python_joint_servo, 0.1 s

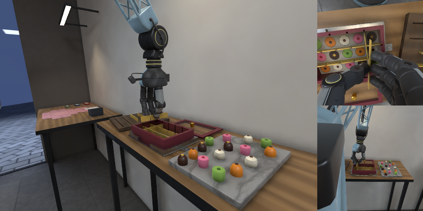R joints 50 38 34 112 -26 39 -75, 625 -221 90, 2 8 -100, 28 96 8, 0, tips 0 -13 175, 30 9 178, 0 9 178, -30 10 177. Torso joints 570. Camera 221 -690 232, 66 73 -18, 73 -68 -6
arm.servo_j([0.868, 0.672, 0.589, 1.948, -0.445, 0.674, -1.314])
arm.gripper.move(0.000)
arm.move_thumb(0.000, -0.013, 0.175)
arm.move_index(0.030, 0.009, 0.178)
arm.move_middle(0.000, 0.009, 0.178)
arm.move_ring(-0.030, 0.010, 0.177)
torso.move(0.570)

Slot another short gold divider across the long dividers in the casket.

arm.servo_j([0.952, 0.690, 0.631, 1.946, -0.478, 0.703, -1.496])
arm.move_thumb(0.000, -0.004, 0.172)
arm.move_index(0.030, 0.004, 0.176)
arm.move_middle(0.000, 0.004, 0.176)
arm.move_ring(-0.030, 0.006, 0.176)
